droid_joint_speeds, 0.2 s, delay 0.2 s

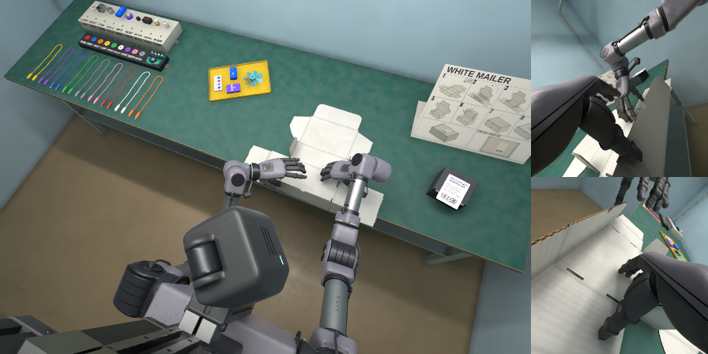R joints 47 -6 54 34 -94 -80, 623 -111 15, 2 1 -100, 4 100 1, 96, tips 15 -12 123, 26 105 124, 5 109 125, -16 106 122, -40 102 103. L joints 14 -5 110 53 -79 -49, 539 54 103, 27 -50 -82, -40 72 -57, 96, tips 18 12 123, 26 -105 124, 5 -107 125, -16 -107 122, -40 -102 103. Torso joints 470. Base. Camera 170 -110 1109, 31 23 -92, 39 -92 -10

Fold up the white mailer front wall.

[0.00, 0.00, 0.00, 0.00, 0.00, 0.00, 0.07, 0.000, 0.000, 0.000, 0.000, 0.000, 0.000, 0.000, -0.006, 0.000, 0.000, 0.000, 0.000, 0.000, 0.000, 0.000, 0.09, -0.09, -0.33, -0.32, 0.36, 0.01, 0.00, 0.000, 0.000, 0.000, 0.000, 0.000, 0.000, 0.000, 0.000, 0.000, 0.000, 0.000, 0.000, 0.000, 0.000, 0.000, 0.000, 0.000, 0.000, 0.00]
